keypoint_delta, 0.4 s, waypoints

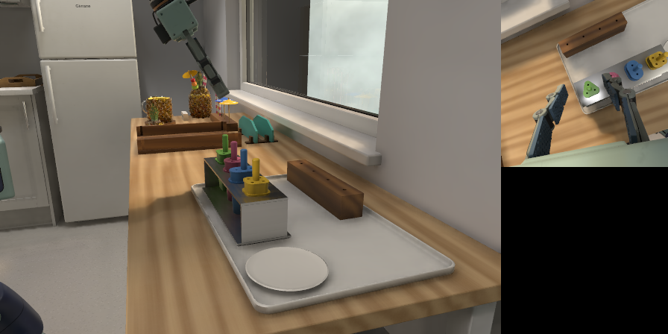R -70 73 849, 50 86 7, 14 0 -99, 67. Camera 323, 0 29 96, 100 1 0

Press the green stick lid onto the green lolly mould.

R488497499496499532505499467
